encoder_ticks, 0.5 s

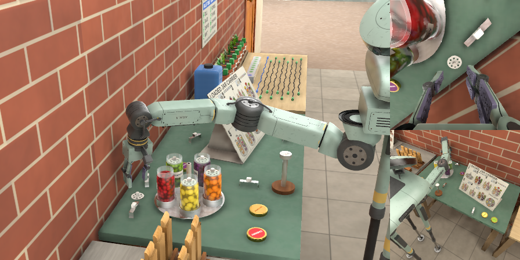R joints 10 103 -95 46 -89 94 -100, 924 120 77, 15 -15 -98, 71 70 0, 50. Torso joints 617. Base. Camera 423 1407 848, 21 -89 -40, -98 -22 -1
2159,3223,963,2566,1039,3112,913,50,617,0,0,2048

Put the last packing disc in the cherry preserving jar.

2174,3204,956,2598,1031,3090,933,22,617,0,0,2048
